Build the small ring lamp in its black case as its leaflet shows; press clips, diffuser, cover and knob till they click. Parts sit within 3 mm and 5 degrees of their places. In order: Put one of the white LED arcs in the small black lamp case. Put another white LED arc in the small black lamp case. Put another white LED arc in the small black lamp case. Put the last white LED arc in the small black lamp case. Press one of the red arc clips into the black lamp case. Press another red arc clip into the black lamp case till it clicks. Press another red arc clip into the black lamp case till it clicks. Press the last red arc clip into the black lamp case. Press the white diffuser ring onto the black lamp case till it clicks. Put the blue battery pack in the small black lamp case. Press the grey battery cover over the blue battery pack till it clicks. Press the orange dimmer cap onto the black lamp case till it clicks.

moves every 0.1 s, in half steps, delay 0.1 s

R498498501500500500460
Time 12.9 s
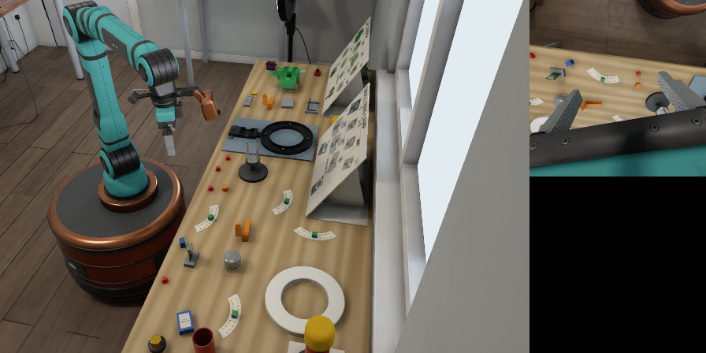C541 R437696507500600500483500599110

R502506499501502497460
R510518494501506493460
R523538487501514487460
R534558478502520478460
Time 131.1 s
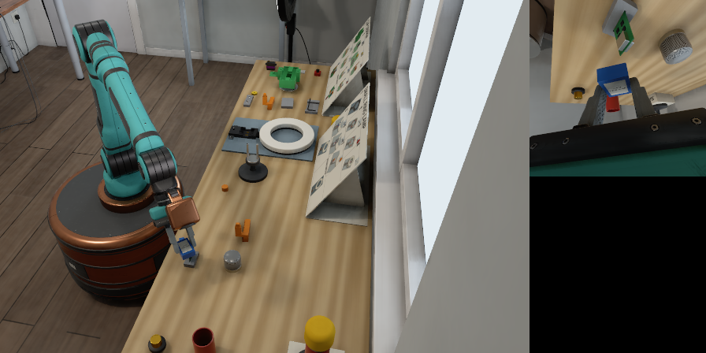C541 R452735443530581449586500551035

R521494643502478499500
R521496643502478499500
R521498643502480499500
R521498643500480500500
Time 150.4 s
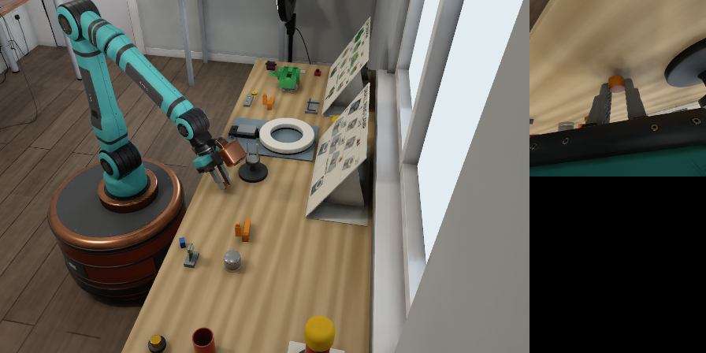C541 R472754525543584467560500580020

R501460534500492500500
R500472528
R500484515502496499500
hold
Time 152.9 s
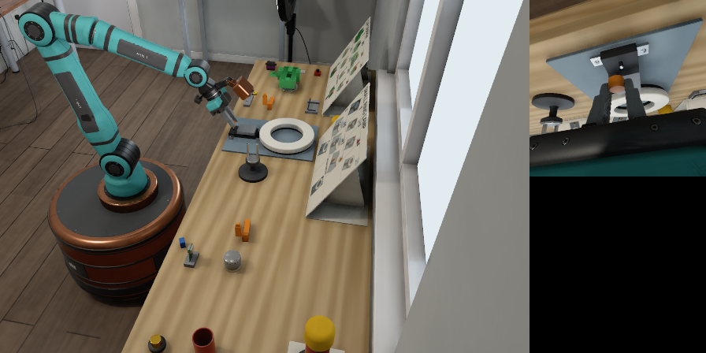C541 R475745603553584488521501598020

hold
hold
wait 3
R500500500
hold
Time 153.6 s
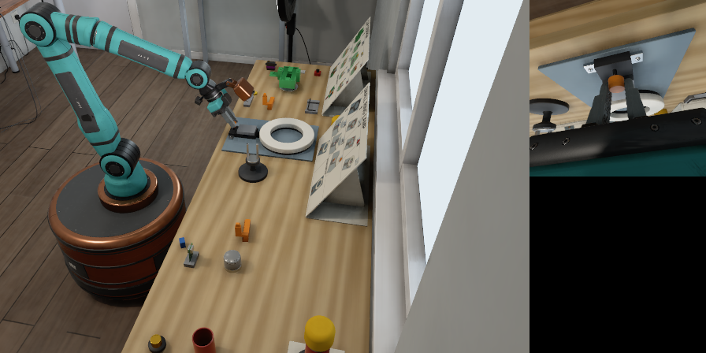C541 R475747605553584490519500598020

hold
hold
R497498499
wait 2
R500502500
R500506500
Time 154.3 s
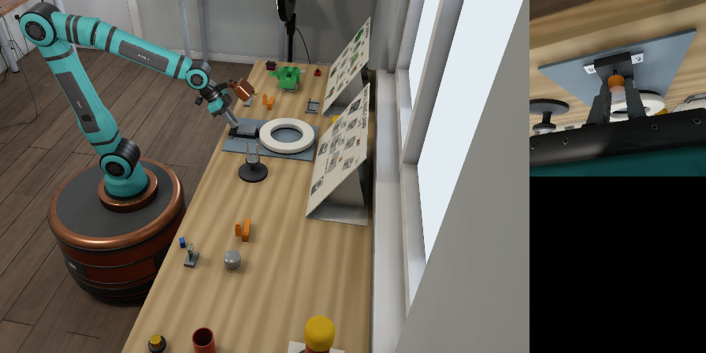C541 R475748605553584490519500598020

R500508500
R497510499
R497512499
R497514499
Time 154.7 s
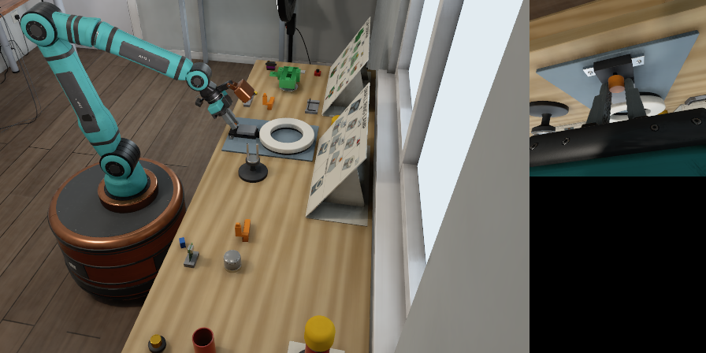C541 R475749605553584490519500598020

R500518500
R500518500
hold
hold
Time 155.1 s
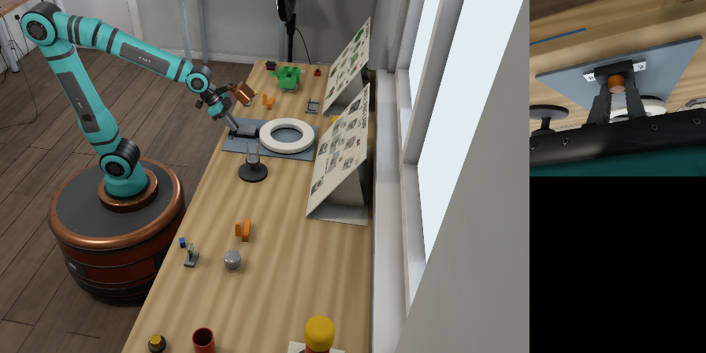C541 R475751605553584490519500598020

R500506500
R500498500
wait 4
R500496500
hold
hold
R500496500499500498540
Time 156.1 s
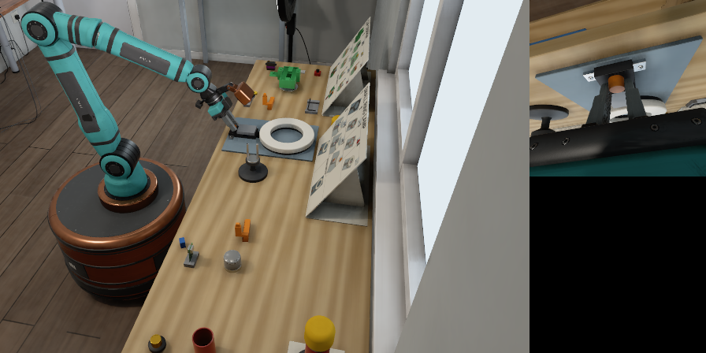C541 R475751605553584490519500598020

R500496500499500498540
R500496500500500500539
hold
R497498499
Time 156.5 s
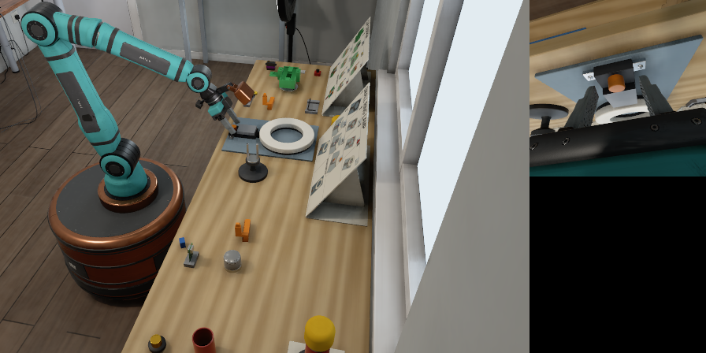C541 R476751605553584489519501598070

R497498499
R497488499
R498468501
R490440502
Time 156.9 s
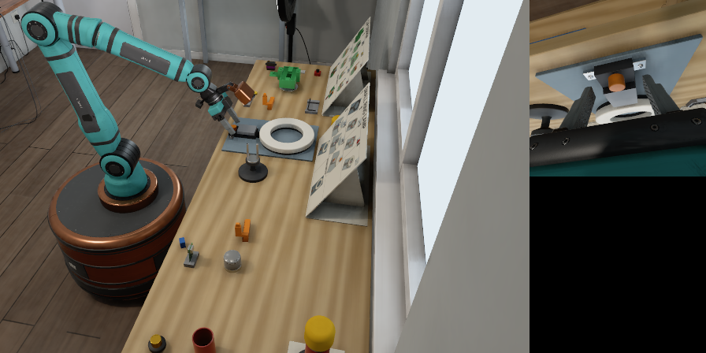C541 R475750605553584489519500598070

R474412504
R456396509
R444390512
R442404512
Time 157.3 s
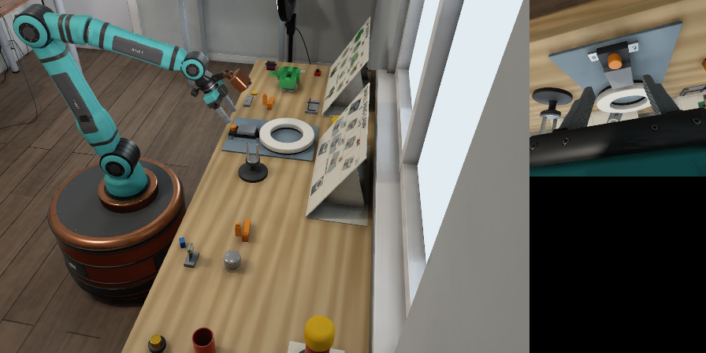C541 R470734606553584489519500598070

R452422509
R465448505
R482472503
hold
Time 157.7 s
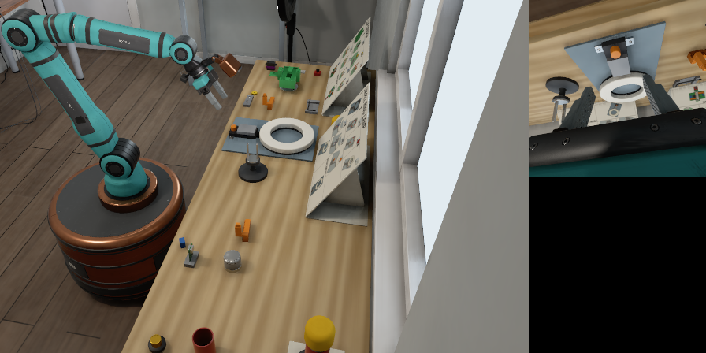C541 R464724607553584489519500598070

hold
hold
hold
hold
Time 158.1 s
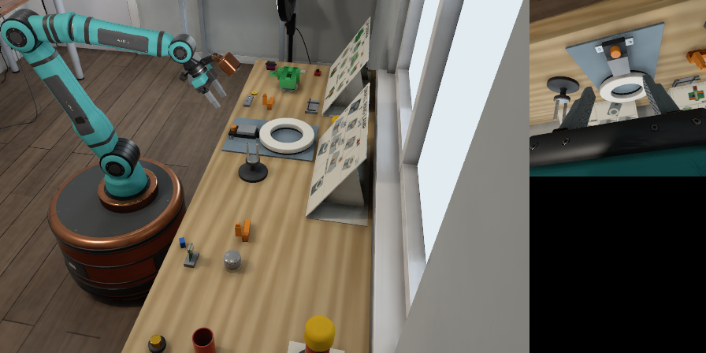C541 R463724607553584489519500598070

hold
hold
hold
hold
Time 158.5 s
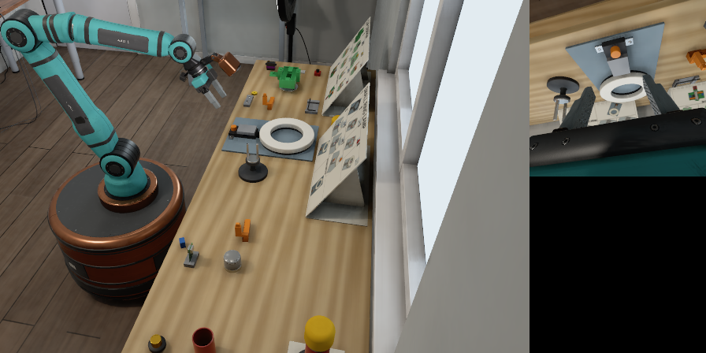C541 R463724607553584489519500598070

done
